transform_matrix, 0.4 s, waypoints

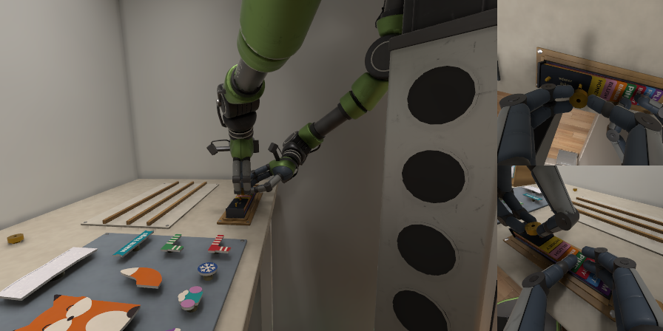R 337 62 33, 24 88 -42, 97 -19 16, 7, tips 0 -13 146, 12 11 147, -12 11 147. L 276 125 44, -6 4 -100, 79 -61 -7, 16, tips 0 17 129, 12 -17 130, -12 -16 130. Base. Camera -231 466 218, 80 -57 -17, -58 -81 -3
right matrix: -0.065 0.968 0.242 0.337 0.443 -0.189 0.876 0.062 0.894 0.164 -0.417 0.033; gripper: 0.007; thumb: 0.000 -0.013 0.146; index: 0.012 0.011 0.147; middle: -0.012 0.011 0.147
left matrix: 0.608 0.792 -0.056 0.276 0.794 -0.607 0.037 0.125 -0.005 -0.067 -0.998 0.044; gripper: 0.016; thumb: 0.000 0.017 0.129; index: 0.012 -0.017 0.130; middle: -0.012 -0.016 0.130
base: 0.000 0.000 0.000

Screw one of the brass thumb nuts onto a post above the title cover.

right matrix: -0.057 0.969 0.239 0.336 0.449 -0.189 0.873 0.062 0.892 0.157 -0.425 0.029; index: 0.012 0.010 0.146; middle: -0.012 0.012 0.147
left matrix: 0.608 0.792 -0.056 0.280 0.794 -0.607 0.038 0.132 -0.004 -0.067 -0.998 0.038; gripper: 0.001; thumb: 0.000 0.011 0.127; index: 0.012 -0.011 0.127; middle: -0.012 -0.012 0.128
